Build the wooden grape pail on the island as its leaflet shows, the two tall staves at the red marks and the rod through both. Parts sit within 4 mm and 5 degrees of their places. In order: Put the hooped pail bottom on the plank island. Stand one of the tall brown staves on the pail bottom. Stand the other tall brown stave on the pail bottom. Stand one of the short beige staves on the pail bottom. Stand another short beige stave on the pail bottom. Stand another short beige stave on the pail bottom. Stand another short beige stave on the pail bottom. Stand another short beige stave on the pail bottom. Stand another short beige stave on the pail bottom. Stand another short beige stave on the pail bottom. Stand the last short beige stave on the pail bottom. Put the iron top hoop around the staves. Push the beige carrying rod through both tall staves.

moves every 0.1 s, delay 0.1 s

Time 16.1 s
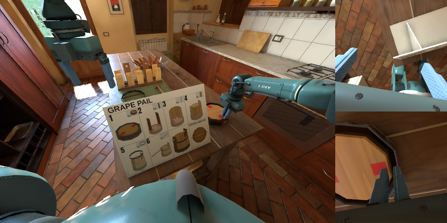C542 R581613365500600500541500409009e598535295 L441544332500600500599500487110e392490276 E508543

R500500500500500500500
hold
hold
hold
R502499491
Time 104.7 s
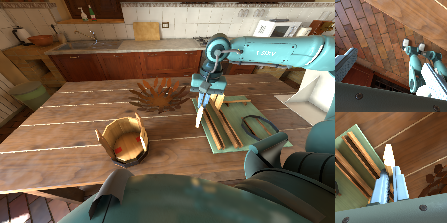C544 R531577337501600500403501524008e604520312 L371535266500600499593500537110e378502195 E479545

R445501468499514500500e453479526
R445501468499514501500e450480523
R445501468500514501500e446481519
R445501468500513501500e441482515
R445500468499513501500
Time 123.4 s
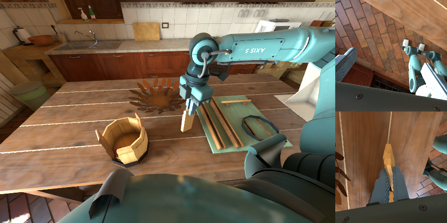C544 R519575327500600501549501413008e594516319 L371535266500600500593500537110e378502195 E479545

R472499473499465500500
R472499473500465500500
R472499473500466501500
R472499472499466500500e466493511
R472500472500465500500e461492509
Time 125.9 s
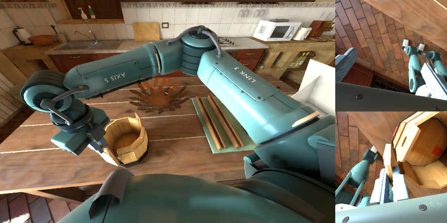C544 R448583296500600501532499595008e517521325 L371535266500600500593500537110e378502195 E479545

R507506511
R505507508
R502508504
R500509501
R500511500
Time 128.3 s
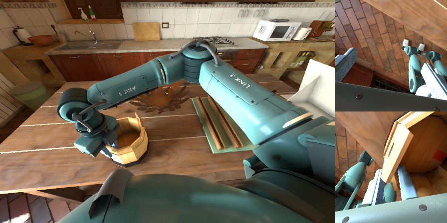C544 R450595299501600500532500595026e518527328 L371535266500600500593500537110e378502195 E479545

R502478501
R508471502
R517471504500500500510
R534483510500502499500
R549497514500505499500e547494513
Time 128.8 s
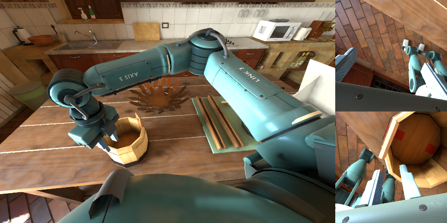C544 R455583301500600500533500595036e527521330 L371535266500600500593500537110e378502196 E479545

R558506516499509500500e557498512
R561510516499512500500
R562511517500515500500
R561511517500516499500
R561512516500517499500
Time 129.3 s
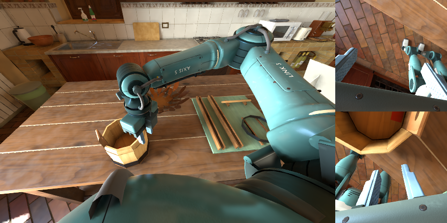C544 R487586310500600499552501586036e562523333 L371535266500600500593500537110e378502195 E479545

R561512516500517499500e568508484
R562512517500517499500e568509476
R561511517500517500500e568512468
R561511517500517500500
R561511517500517499500
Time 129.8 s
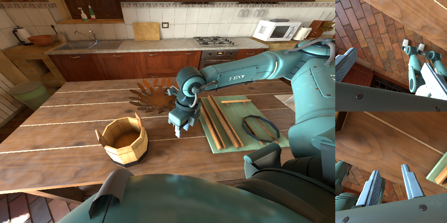C544 R520592318499600499576501565036e599529318 L371535266500600500593500537110e378502195 E479545

R561511517500517499500
R561511517500517499500
R562512517501517499500
R562512517501517499500
R562511518500516499500
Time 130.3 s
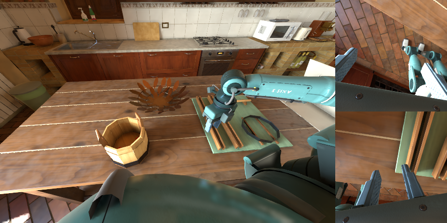C544 R553598327499600500592501538036e621538290 L371535266500600500593500537110e378502195 E479545

R561511518500516499500
R561511517500515499500e510509465
R561511518500514499500e507510472
R560511517500510499500
R555511515501505499500
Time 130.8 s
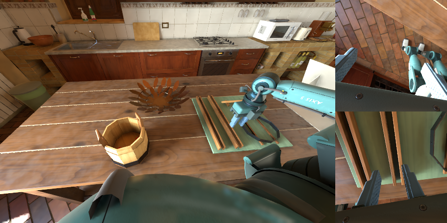C544 R586604336500600499599500511036e627543273 L371535266500600500593500537110e378502195 E479545

R542510512501502500500
R527509508
R513506504
R504502502500500499500
hold
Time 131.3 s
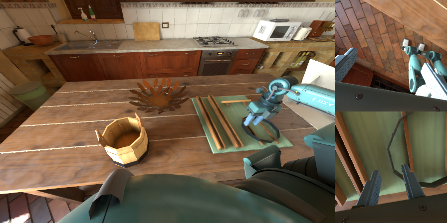C544 R603609340499600500600501508036e627543270 L371535266500600500593500537110e378502195 E479545

hold
hold
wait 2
R499500501
hold
hold
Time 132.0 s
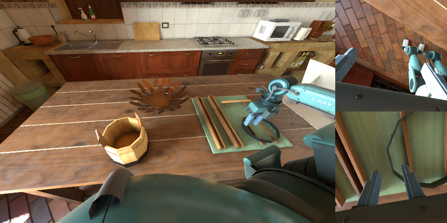C544 R603609341500600500600500508036e627543271 L371535266500600500593500537110e378502195 E479545

hold
R500511500500500500492
R500523500500500500486
R500527500
R500523501500500500474e498502507
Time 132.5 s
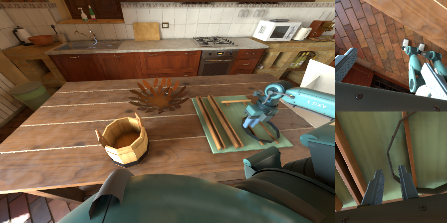C544 R603616341500600499600500508022e627542273 L371535266500600500593500537110e378502195 E479545

R501513500
R500504500
hold
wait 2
R500499500
R500489500
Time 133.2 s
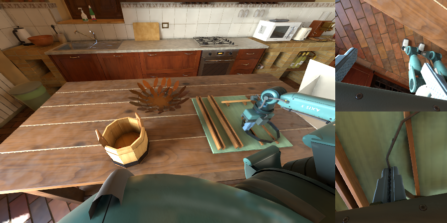C544 R603620341500600500600500509002e627543274 L371535266500600500593500537110e378502195 E479545

R496478500
R483467499500500499500
R468461497
R453466497500502499500
R443475496500505500500
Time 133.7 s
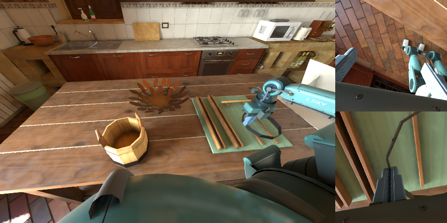C544 R595607340500600500600500508002e627542273 L371535266500600500593500537110e378502195 E479545

R439480496500507500500
R439481496500508500500
R438481495500509500500
R438481495499509500500
R438481496500509500500e472482546
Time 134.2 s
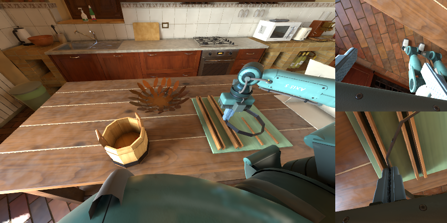C544 R560594338501600500600499492002e618537296 L371535266500600499593500537110e378502195 E479545

R439481496500510500500
R439480496500510500500
R438481495500509500500
R438481495500509500500e452478538
R439481496500510501500e447479533
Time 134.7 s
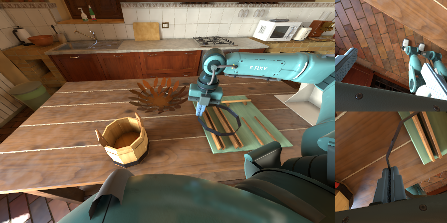C544 R530585336501600500597499476002e602528316 L371535266500600499593500537110e378502195 E479545

R439480496500510500500e445479528
R438481496500509500500e442481523
R438481496501509500500e441482517
R439480496500510500500e440483511
R439480496500510501500
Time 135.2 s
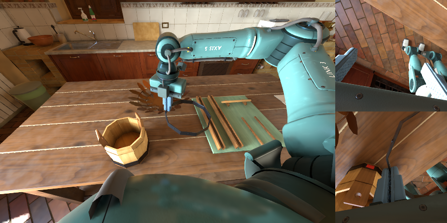C544 R493574333501600500590499457002e565515331 L371535266500600499593500537110e378502195 E479545

R438481496500509501500
R438480497500509500500
R438480497500508500500
R438483496501506500500
R441489497501504500500
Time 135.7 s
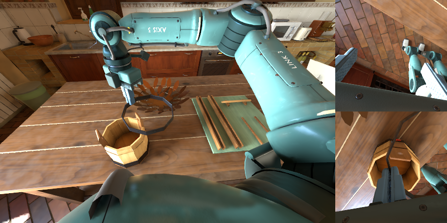C544 R460564331501600499582499443002e531511328 L371535266500600499593500537110e378502195 E479545

R451503498
R464518499500501501500
R480525501
R493524502
R500515502
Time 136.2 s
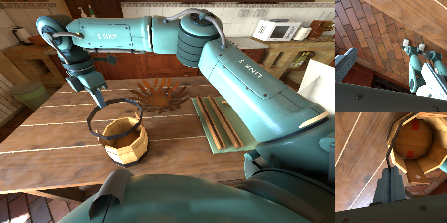C544 R440570329500600500580500440002e515517323 L371535266500600499593500537110e378502195 E479545

hold
hold
R500499500
R500500500499500499500
R500505500498500497500
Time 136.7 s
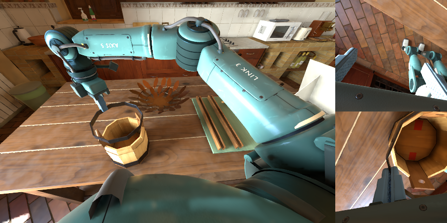C544 R440572330500600500580501440002e515517323 L371535266500600500593500537110e378502195 E479545

R501510499497500496500
R500512500498500497500
R500512500e497503499
R500514500
R501515500
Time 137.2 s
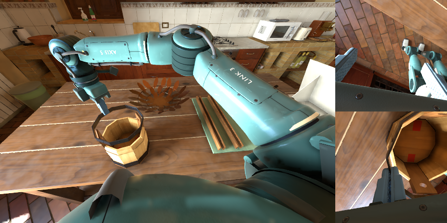C544 R440578330503600498580496440002e512520323 L371535266500600500593500537110e378502195 E479545

R501517500499500499500
R500518500
R500515499
R500510499
R501508500
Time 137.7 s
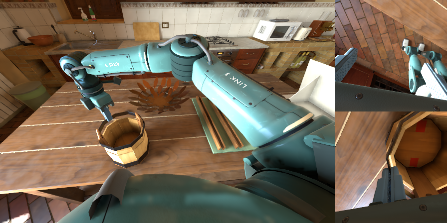C544 R440587330504600497580495440002e512524323 L371535266500600500593500537110e378502195 E479545

R500507500
R500504500
hold
hold
hold
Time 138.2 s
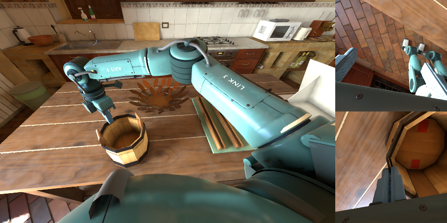C544 R440590330504600497580495440002e512526324 L371535266500600500593500537110e378502195 E479545

hold
hold
R501499500
hold
R501499499
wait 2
R500499500500500500521
R500498500
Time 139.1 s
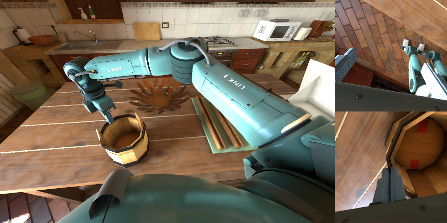C544 R440590330504600497580495440004e512526324 L371535266500600500593500537110e378502195 E479545

R500498500
R500496500500500500508
R500488500
R501477500
R502463501
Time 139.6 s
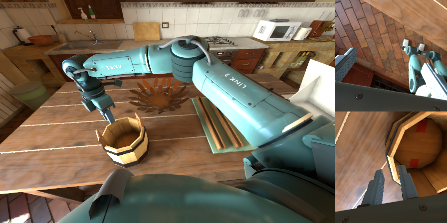C544 R440585330504600498580496440025e513523324 L371535266500600500593500537110e378502195 E479545

R506453503500500500507
R520459509
R536472516500502499500
R548489522501505499500
R555502525502507498500e551493515
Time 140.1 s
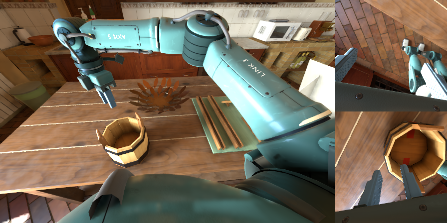C544 R448567334504600498579496439032e521514326 L371535266500600500593500537110e378502196 E479545

R558510527503509497500e551496512
R558513527504510497500
R557516526503511496500
R557516526503512496500
R558515526504512496500
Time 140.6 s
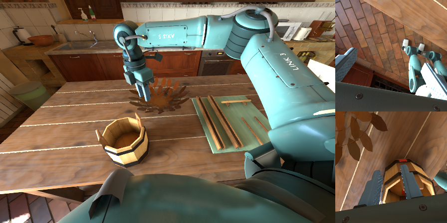C544 R482573349509600503566496425032e553514332 L371536266500600500593500537110e378503195 E479545

R558515525504511496500
R558515525503511496500e539505495
R558515526503512496500e536505493
R557515526503512496500e533506492
R557515526503511495500
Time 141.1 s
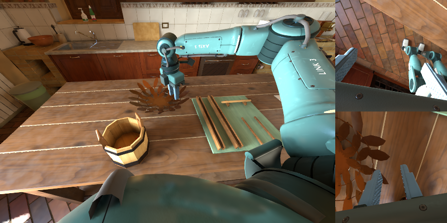C544 R514581363517598506547498412032e575518329 L371535266500600500593500537110e378502195 E479545

R558514526502511495500
R558515525502512495500
R558516525502512495500
R558516525502511495500
R558515525502511495500e514508494
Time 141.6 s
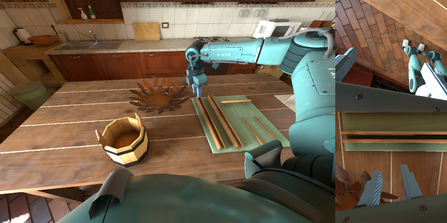C544 R546590377526596505527498404032e588524325 L371535266500600500593500537110e378502195 E479545

R557514525502511496500e510507496
R557515525502510496500e508507496
R557517525502508496500
R553520524
R546524521501502499500
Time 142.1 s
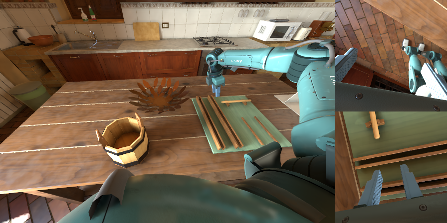C544 R577598390534594502509499400032e591529323 L371535266500600500593500537110e378502195 E479545

R531524514
R514522508
R503513503
R500504501
hold
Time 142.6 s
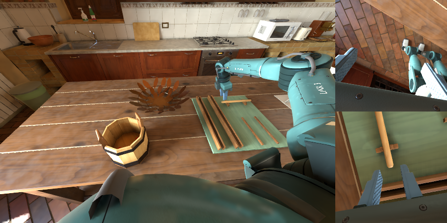C544 R589608395535594502508499400032e590534325 L371535266500600500593500537110e378502195 E479545

hold
hold
hold
R499500500
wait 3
R501508501500500500494
R502516502
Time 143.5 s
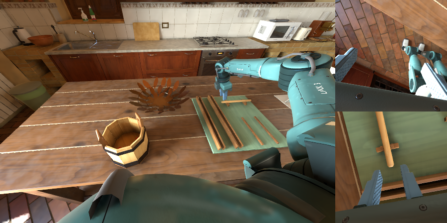C544 R589608395535594503509500400032e590534325 L371535266500600500593500537110e378502195 E479545

R504521501
R505521501500500501500
R506519501
R505515501500500500474
R503509500
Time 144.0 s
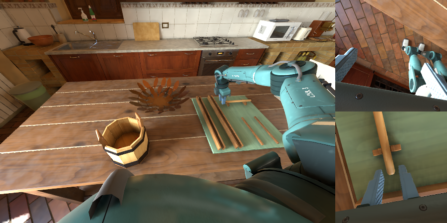C544 R591619396534594502508500400022e588539326 L371535266500600500593500537110e378502195 E479545

R501503500
hold
R501499500
R500490500
R498478499500501500500
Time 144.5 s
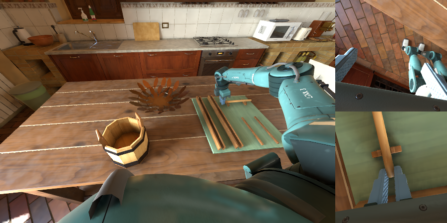C544 R592620396534594502509499400012e587540326 L371535266500600500593500537110e378502195 E479545

R489466495500504500500
R480461489500509500500
R474468485500519500500
R472480483499529500500e489489505
R471489483499534500500e484492508
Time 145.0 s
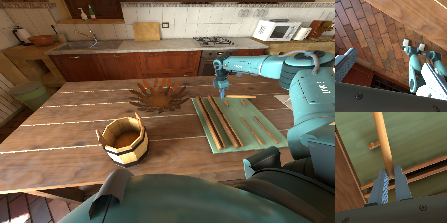C544 R583603391534594496487500401012e590533325 L371535266500600500593500537110e378502196 E479545

R471492484499535500500
R471493484499535500500
R471493485499534500500
R472493485499534500500
R471493485500535500500
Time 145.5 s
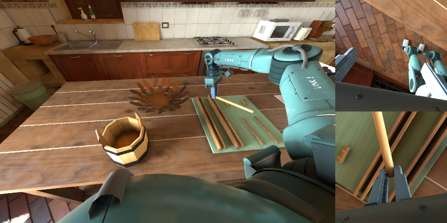C544 R565598381522594474425499434012e582530328 L371535266500600500593500537110e378502195 E479545

R471493485500535499500
R471492485499534500500
R471492486499534500500
R471492486500535500500
R470492486500535500500
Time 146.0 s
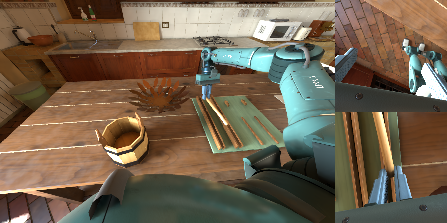C544 R549594373503594466400500493012e584529328 L371535266500600499593500537110e378502195 E479545

R470492487499534500500e508494495
R470492488499534500500e508493495
R471493488499535500500e511494493
R471493488500535500500
R470492488500534500500
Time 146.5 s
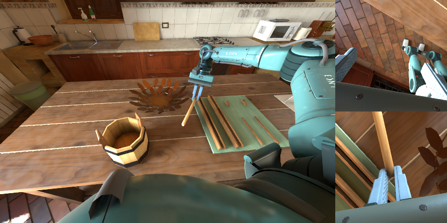C544 R533591367482594471416500555012e589526324 L371535266500600500593500537110e378502195 E479545

R465491486499531500500
R462491484499527500500
R467493485500516500500
R476496488500506501500
R487499494
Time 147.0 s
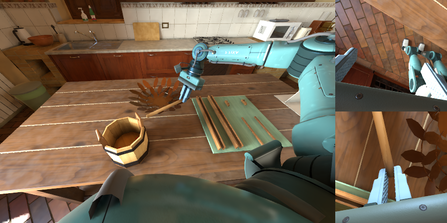C544 R516587359472594481443500582012e589523324 L371535266500600500593500537110e378502196 E479545

R496500498
hold
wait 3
R501500500
hold
hold
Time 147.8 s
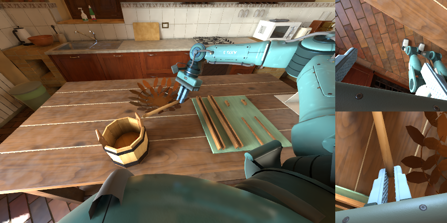C544 R515587359471594480443500582012e589523324 L371535266500600500593500537110e378502195 E479545

hold
R499500500500500499500
R497500500
R495500499501499499500
R495500498
R495500497
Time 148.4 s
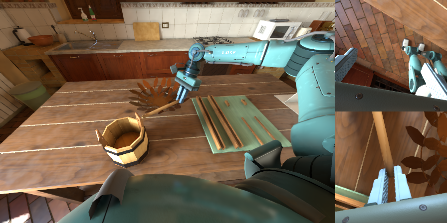C544 R514587359473594481442500582012e588523324 L371535266500600500593500537110e378502195 E479545

R495500497
R495500497
R495500497
R495500496
R495500496
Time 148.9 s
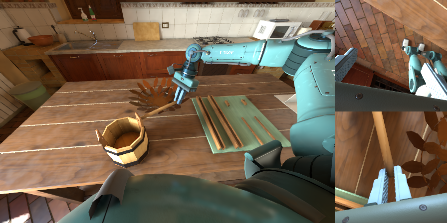C544 R511587357473594481442500582012e587523325 L371535266500600500593500537110e378502195 E479545

R496499498
hold
hold
hold
R492500494
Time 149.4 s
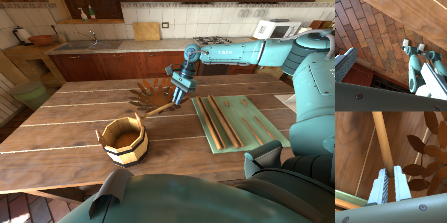C544 R510587356473594481442500582012e586522325 L371535266500600500593500537110e378502195 E479545

R483501487500500499500e491493503
R477501483
R474500481
R473500480
R472500480
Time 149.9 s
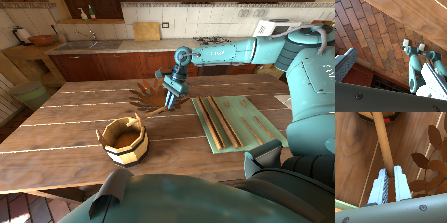C544 R497587347474595481442500582012e579520328 L371536266500600500593500537110e378502195 E479545

R472501480
R473501480
R477500483
R483500487
R491500493
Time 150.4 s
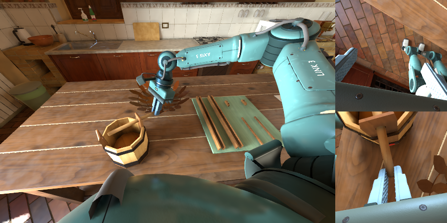C544 R485587338474595481442500582012e571518330 L371536266500600500593500537110e378502195 E479545

hold
hold
R500501500
R498500499
R496500498
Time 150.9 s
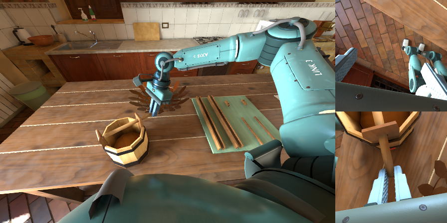C544 R483587337473595481442500582012e569518331 L371536266500600500593500537110e378502195 E479545

R495500498
R496500498
R496500497
R496501496
R495501497
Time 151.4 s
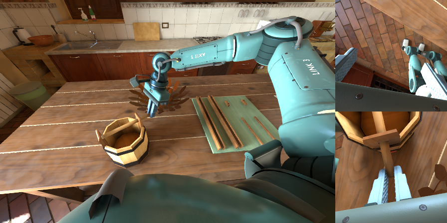C544 R481587336474595481442500582012e567517331 L371536266500600500593500537110e378502195 E479545

R495501497
R496501497
R496501497
R496501497
R495501497
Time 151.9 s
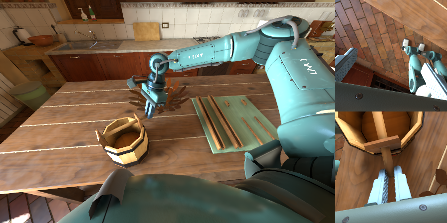C544 R479587334473595481442500582012e565517331 L371536266500600500593500537110e378502195 E479545

R495501497
R496501497
R496501497
R496501497
R495501497
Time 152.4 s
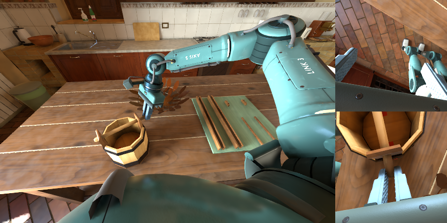C544 R476587333473595481442500582012e563517332 L371536266500600500593500537110e378502195 E479545

R495501497
R497501498
hold
hold
R500501500500500500518
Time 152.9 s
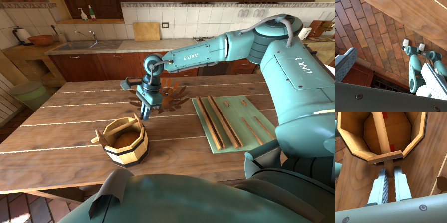C544 R475587332473595481442500582012e562516332 L371536266500600500593500537110e378502195 E479545

hold
hold
hold
R504498503500500500520
R510494507
